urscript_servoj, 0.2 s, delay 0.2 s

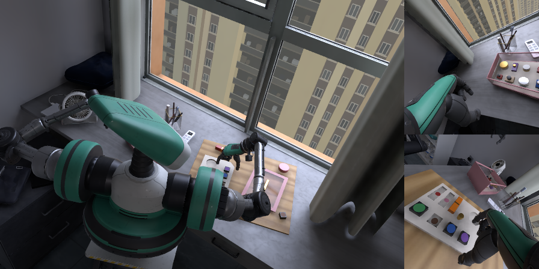R joints 41 37 -20 74 78 -90 -74, 524 -273 851, 1 -1 -100, 12 99 -1, 56, tips 15 -2 125, 15 95 125, 6 44 74, -10 40 66, -21 39 59. L joints 49 76 -34 130 58 -84 56, 453 282 1030, 0 -1 -100, -99 -17 0, 23, tips 15 -21 124, 15 -73 126, 7 -44 74, -10 -40 66, -22 -39 60. Torso joints 269. Base. Camera -625 -201 2046, 74 5 -67, 18 -98 13
servoj([0.7094, 0.6544, -0.3534, 1.2992, 1.3635, -1.5780, -1.2937]) # right
rq_move(106) # right
set_thumb([0.015, -0.002, 0.125]) # right
set_index([0.015, 0.095, 0.125]) # right
set_middle([0.006, 0.044, 0.074]) # right
set_ring([-0.010, 0.040, 0.066]) # right
set_little([-0.021, 0.039, 0.059]) # right
servoj([0.8568, 1.3231, -0.5878, 2.2714, 1.0135, -1.4662, 0.9832]) # left
rq_move(194) # left
set_thumb([0.015, -0.021, 0.124]) # left
set_index([0.015, -0.073, 0.126]) # left
set_middle([0.007, -0.044, 0.074]) # left
set_ring([-0.010, -0.040, 0.066]) # left
set_little([-0.022, -0.039, 0.060]) # left
set_torso([0.269])
set_base([0.000, 0.000, 0.0000])

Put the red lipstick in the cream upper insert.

servoj([0.8305, 0.5599, -0.3916, 1.1841, 1.2563, -1.4479, -1.2931]) # right
rq_move(105) # right
rq_move(192) # left
set_middle([0.006, -0.044, 0.074]) # left
set_ring([-0.010, -0.041, 0.065]) # left
set_little([-0.021, -0.039, 0.060]) # left
set_base([0.000, 0.000, 0.0001])
